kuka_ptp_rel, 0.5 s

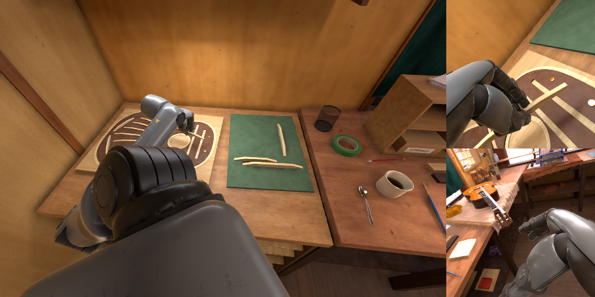R joints -40 60 64 119 -85 63 -129, 416 -426 1244, 47 60 -65, 77 -64 -3, 96, tips 17 -13 122, 29 106 123, 6 107 125, -18 107 121. L joints -41 21 49 124 42 -65 3, 216 644 952, 3 6 -100, -80 -60 -6, 2, tips 17 -37 123, 24 -56 125, 6 -55 124, -14 -42 56. Torso joints 725. Base. Head 62 48. Camera 86 70 1478, 31 59 -75, 89 -46 0

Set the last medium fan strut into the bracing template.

L: PTP_REL {A1 -5.51, A2 -7.31, A3 10.38, A4 -3.78, A5 -1.72, A6 2.21, A7 4.52}
L: GRIP(0.0)
